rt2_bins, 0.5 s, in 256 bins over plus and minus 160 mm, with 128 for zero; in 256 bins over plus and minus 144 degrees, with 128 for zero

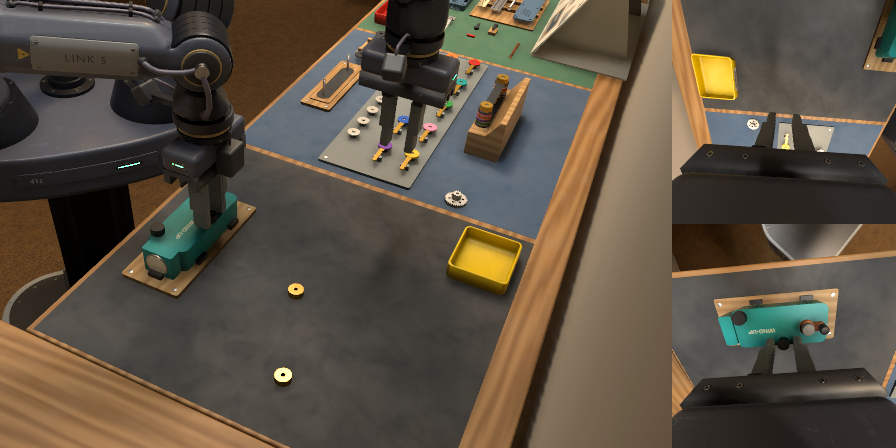R 430 127 58, 0 0 -100, -67 74 0, 26. L 459 375 137, 0 0 -100, -74 -67 0, 23. Base. Camera 1118 -33 643, -68 34 -65, 39 92 7

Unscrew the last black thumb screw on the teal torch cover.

0 128 127 128 128 128 81 194 128 128 128 128 128 128 202 128 128 128
